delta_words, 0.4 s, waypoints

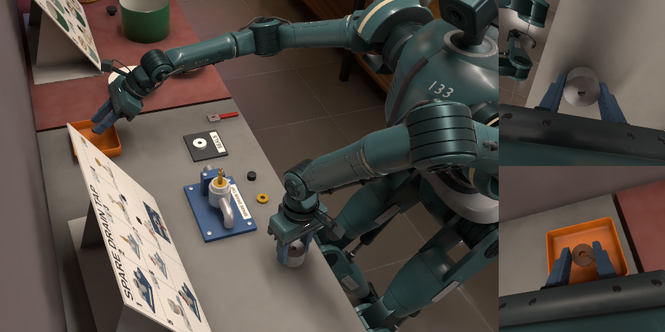R -318 874 1058, -69 68 -25, -34 0 94, 33. L 144 903 709, 1 100 0, -82 1 -57, 48. Base. Camera 1715, 4 68 73, 100 -6 0

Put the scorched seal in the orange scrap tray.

R right 1 down 36 near 3 close 33 L up 1 close 10 B500500500
